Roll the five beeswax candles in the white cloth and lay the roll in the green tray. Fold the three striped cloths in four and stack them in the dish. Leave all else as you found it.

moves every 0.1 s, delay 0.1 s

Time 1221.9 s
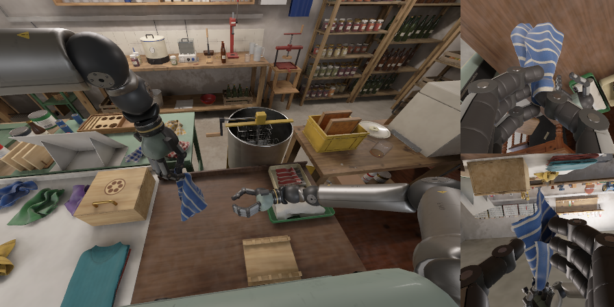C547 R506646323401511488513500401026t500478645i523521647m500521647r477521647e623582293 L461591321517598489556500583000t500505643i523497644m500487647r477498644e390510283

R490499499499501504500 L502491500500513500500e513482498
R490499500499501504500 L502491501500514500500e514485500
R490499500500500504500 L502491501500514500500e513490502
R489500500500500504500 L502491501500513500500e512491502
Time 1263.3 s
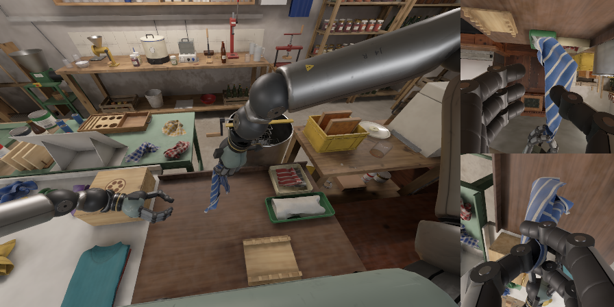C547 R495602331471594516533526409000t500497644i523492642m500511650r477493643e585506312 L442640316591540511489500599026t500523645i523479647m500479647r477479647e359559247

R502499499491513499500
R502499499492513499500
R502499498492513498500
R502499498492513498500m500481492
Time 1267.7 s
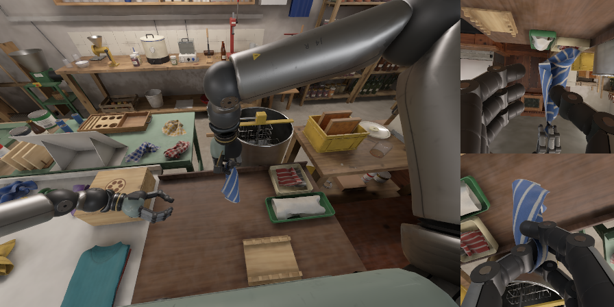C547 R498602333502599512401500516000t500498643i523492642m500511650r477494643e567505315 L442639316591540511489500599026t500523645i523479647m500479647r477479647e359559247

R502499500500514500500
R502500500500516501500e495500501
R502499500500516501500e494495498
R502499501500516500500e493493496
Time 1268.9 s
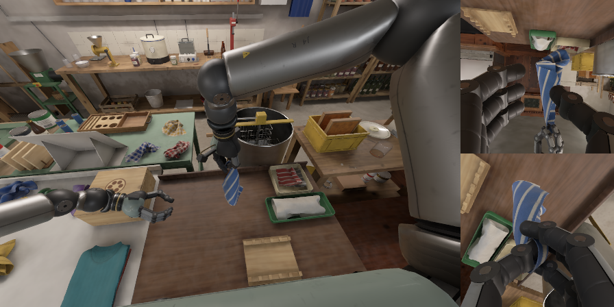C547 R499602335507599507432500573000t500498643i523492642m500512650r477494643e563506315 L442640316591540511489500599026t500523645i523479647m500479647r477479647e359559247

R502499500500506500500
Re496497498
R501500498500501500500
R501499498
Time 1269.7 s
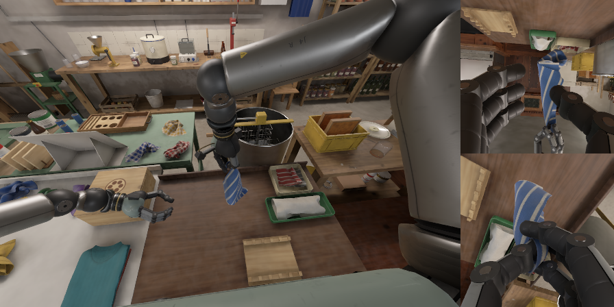C547 R500602335508599506437500578000t500498643i523492642m500512650r477494643e562504315 L442640316591540511489500599026t500523645i523479647m500479647r477479647e359559247

hold
hold
hold
hold
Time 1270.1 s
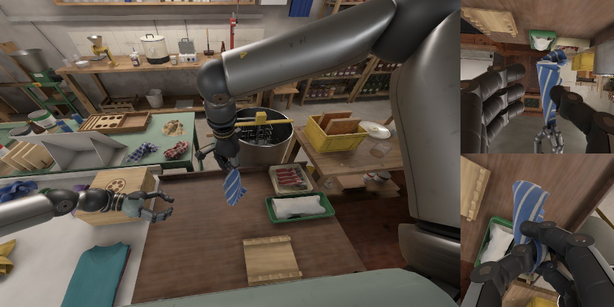C547 R500602335508599506437500578000t500498643i523492642m500512650r477494643e562504315 L442640316591540511489500599026t500523645i523479647m500479647r477479647e359559247

hold
hold
hold
hold
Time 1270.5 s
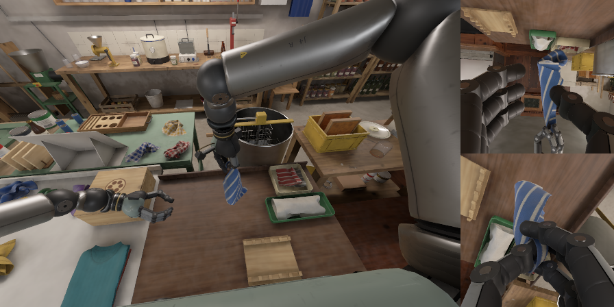C547 R500602335508599506437500578000t500498643i523492642m500512650r477494643e562504315 L442640316591540511489500599026t500523645i523479647m500479647r477479647e359559247

hold
hold
hold
hold
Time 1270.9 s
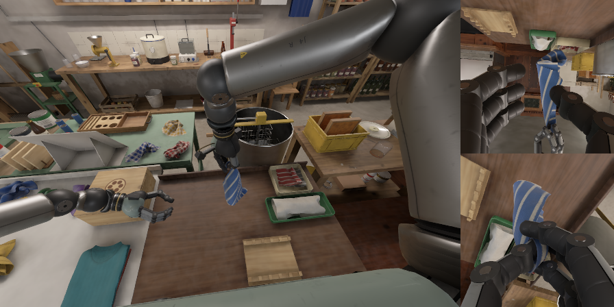C547 R500602335508599506437500578000t500498643i523492642m500512650r477494643e562504315 L442640316591540511489500599026t500523645i523479647m500479647r477479647e359559247

R501499500
hold
hold
hold
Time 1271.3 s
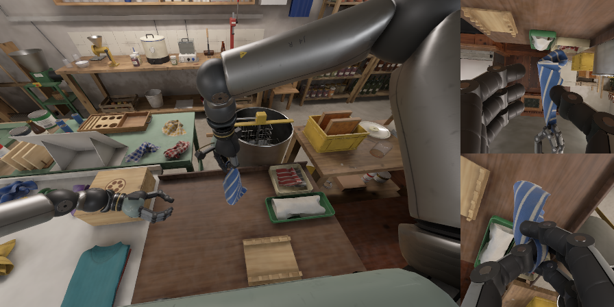C547 R500602335508599506437500578000t500498643i523492642m500512650r477494643e562504315 L442640316591540511489500599026t500523645i523479647m500479647r477479647e359559247

hold
hold
R502499499500499500500 L503499499t500498500i500501500m500501500r500501500
R502499499500497500500 L504498500t500495498i500503499m500503499r500503499
R501499499500494500500 L506497501t500498500i500501500m500501500r500501500
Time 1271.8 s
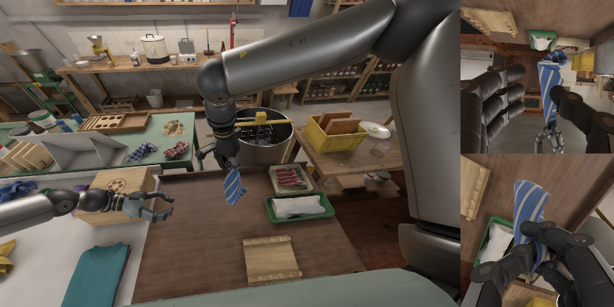C547 R500602335508599506436500577000t500498643i523492642m500512650r477494643e563504315 L443639316591540511489500599024t500521645i523480647m500480646r477480646e359559247

R501499498500492500500 L508497501t500501500
R502499498500491500500 L509497501500500499500t500502501
R502499499500490500500 L510497502
R501499499500490500500 L510496502
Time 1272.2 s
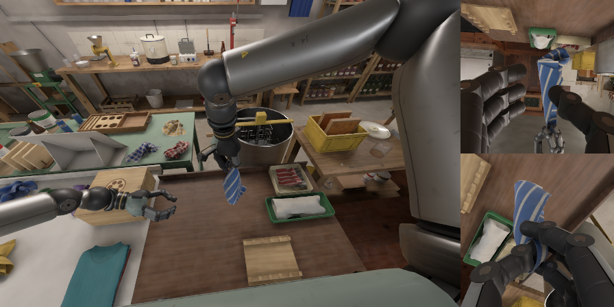C547 R500602335507599507426500567000t500498643i523492642m500512650r477494643e563504314 L446638317591539510489500599024t500521645i523480647m500480646r477480646e359559249

R501499499500490500500 L510496502
R502499499500489500500 L510496502
R502499498500489501500 L510496502500500499500
R502500498500490501500 L510496502
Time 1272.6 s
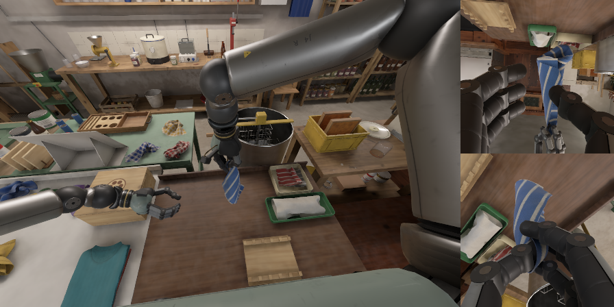C547 R500602335506599508416500554000t500498643i523492642m500512650r477494643e564503314 L450637318592539511489500599024t500522645i523480647m500480646r477480646e360559251

R501500499500490500500e499497498 L511496502
R501499499500489500500 L511496502
R501498498501489500500 L510497502
R501499498501490500500 L509497502500499499500
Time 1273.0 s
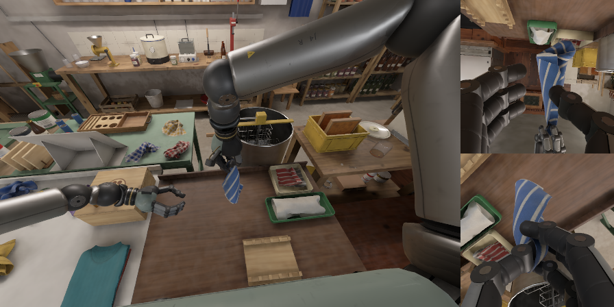C547 R500602335504599510408500540000t500498643i523492642m500512650r477494643e565502313 L454636320592539510489500599024t500522645i523480647m500480646r477480646e361560253

R502499499500490500500 L510496502
R502499499500489500500 L511497502
R502499499500489500500 L511497502t500499500
R502500499500490500500 L510497502t500496499i500502500m500502500r500502500
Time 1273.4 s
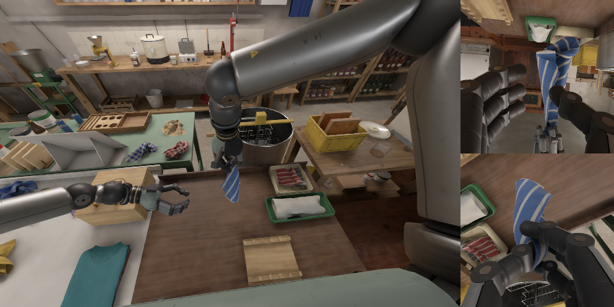C547 R500601335503599510403500524000t500498643i523492642m500512650r477494643e566501312 L458635321592538511488500599024t500522645i523480647m500480646r477480646e361561255

R501500499500490500500 L510497502t500499500i500501500m500501500r500501500
R501499498500490500500 L510498502500500499500
R501499499500489500500 L511498502
R501499499500489501500e501497498 L511498502
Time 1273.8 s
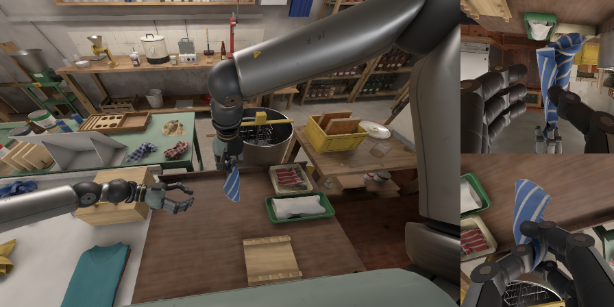C547 R500602335501599511400500508000t500498643i523492642m500512650r477494643e567501312 L462634322592537511488500599022t500520645i523481647m500481646r477481646e362562258

R502499499500490501500 L511498502
R502499499500490500500 L511499502
R502500499500489500500 L510499502500500499500
R501499499500489500500 L510499502
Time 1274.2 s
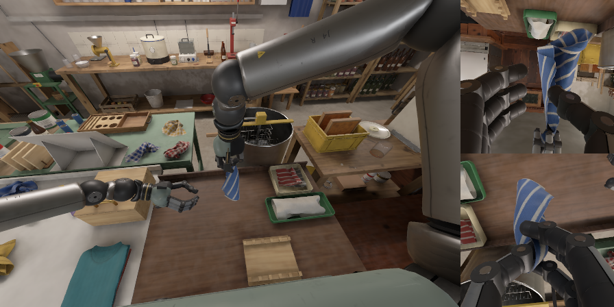C547 R500602335499599511400500492000t500498643i523492642m500512650r477493643e568500311 L466634324593536511488501599022t500520645i523481647m500481646r477481646e364563261

R501499498500490500500 L510499502
R501499498500490500500 L511498502
R502499499500490500500 L511498502501500499500
R502499499500490500500 L511499502
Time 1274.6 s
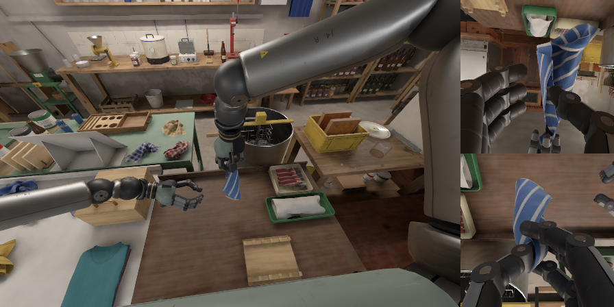C547 R500602335498599510403500477000t500498643i523492642m500512650r477493643e569500311 L471634325593535511488500599022t500520645i523481647m500481646r477481646e365564263

R501500499500489500500 L510500502
R501500499500489500500 L511499502
R501499499500490501500 L511499502e505500510
R501499499500491501500 L510499501
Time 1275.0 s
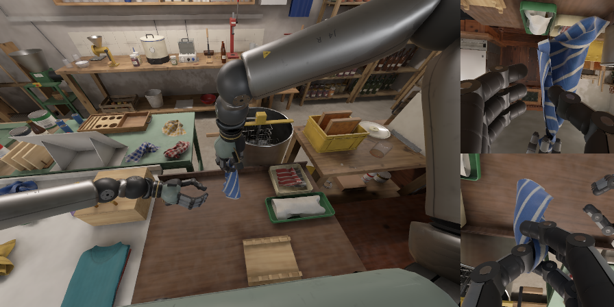C547 R500602335496599510408500461000t500498643i523492642m500512650r477493643e570500311 L475634327593535511488500599022t500520645i523481647m500481646r477481646e367565267

R502499499500492500500 L508499501500500499500
R501499499500494500500e498497498 L507498501
R501499499500496500500 L505499500
hold
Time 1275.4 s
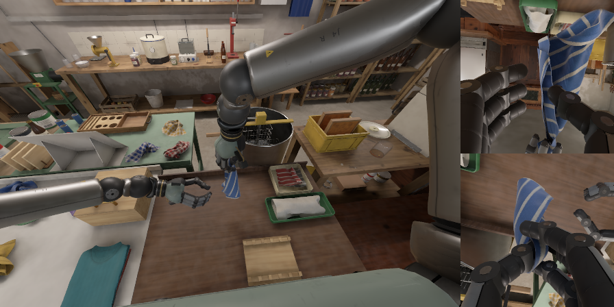C547 R500602335495599509412500453000t500498643i523492642m500512650r477493643e570499310 L478633327593534511488500599022t500520645i523481647m500481646r477481646e368565269

R501499498500499500500 L501499499
hold
hold
hold
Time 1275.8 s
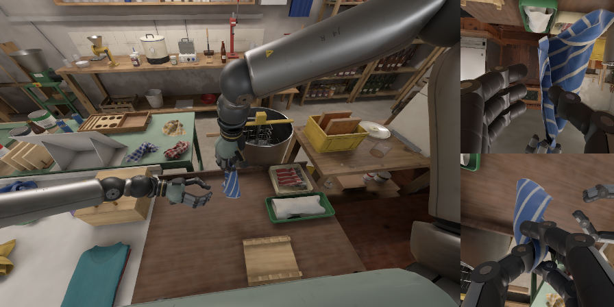C547 R500602335495599509412500452000t500498643i523492642m500512650r477493643e570498310 L478633327593534511488500599022t500520645i523481647m500481646r477481646e368565269

hold
hold
hold
hold
hold
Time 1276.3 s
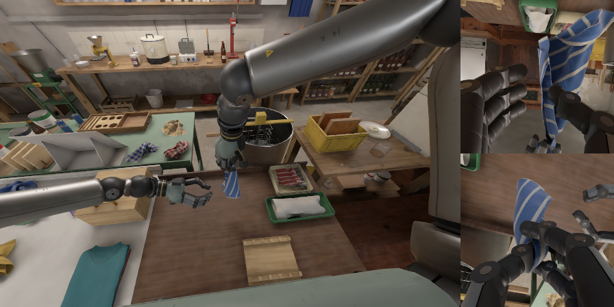C547 R499602335495599509412500452000t500498643i523492642m500512650r477493643e570498310 L478633327593534511488500599022t500520645i523481647m500481646r477481646e368565269

hold
hold
hold
hold
hold
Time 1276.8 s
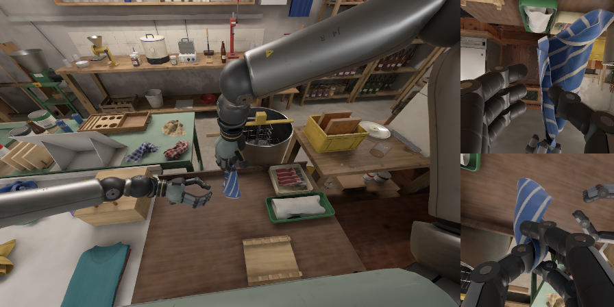C547 R500602335495599509412500452000t500498643i523492642m500512650r477493643e570498310 L478633327593534511488500599022t500520645i523481647m500481646r477481646e368565269

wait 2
L502500500t500499500i500501500m500501500r500501500
L503500500500501500500
L504501501500502500500
L504501502500503501500
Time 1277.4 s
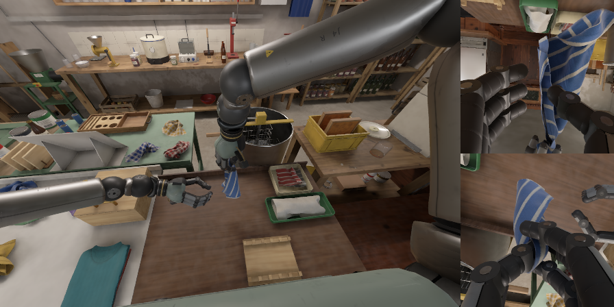C547 R500602335495599509412500452000t500498643i523492642m500512650r477493643e570498310 L478634328594534510490500599020t500520645i523482647m500482646r477482646e369566270

L505501502500504501500
L506501502500504500500
L506502503500504500500
L506502503500504500500
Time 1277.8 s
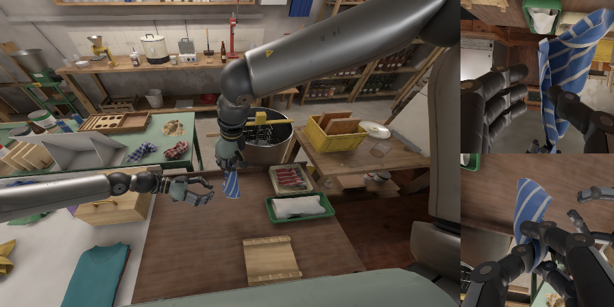C547 R499602335495599509412500452000t500498643i523492642m500512650r477493643e570498310 L480635329594534504496501600020t500519645i523482647m500482646r477482646e371566274

L506502503501504500500
L506502502501505500500
L505502502500504500500
L506502503500504500500
